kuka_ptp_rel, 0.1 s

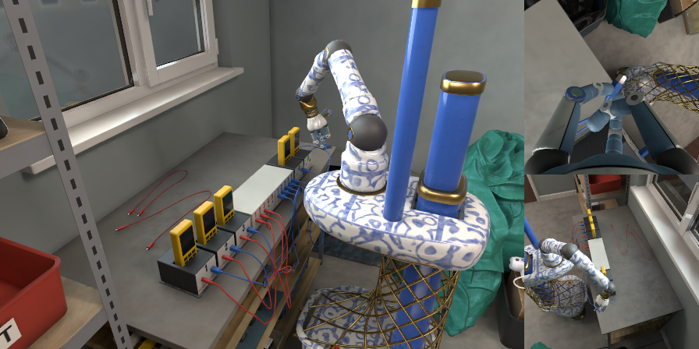R joints 55 52 9 83 -33 59 -149, 325 -437 835, -37 -12 -92, -51 86 9, 13, tips 0 -5 143, -18 -10 95, -7 15 147. Torso joints 529. Base. Camera -142 1044 1501, 42 -78 -47, -89 -46 -4

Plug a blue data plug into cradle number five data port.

PTP_REL {A1 0.08, A2 -0.04, A3 -0.01, A4 -0.02, A5 0.00, A6 0.03, A7 -0.11}
GRIP(13.7)
